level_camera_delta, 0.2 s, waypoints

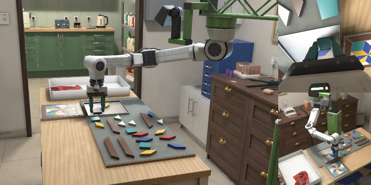R -193 530 1488, 0 100 0, -96 0 -29, 46. Base. Camera 565, 1 28 96, 100 -2 0

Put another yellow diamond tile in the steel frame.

R500489499500501499490 B500500500
